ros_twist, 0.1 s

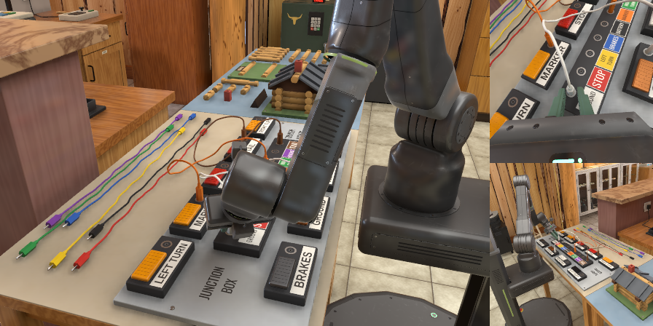R 398 245 58, 32 -56 -76, -87 -50 0, 21. Base. Camera 181 868 532, 26 -85 -46, -96 -30 0

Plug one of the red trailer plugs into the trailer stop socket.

twist: {linear: {x: -0.028, y: 0.050, z: 0.127}, angular: {x: 0.00, y: 0.00, z: 0.00}}
gripper: {position: 0.021}
cmd_vel: {linear: {x: 0.000, y: 0.000}, angular: {z: 0.00}}
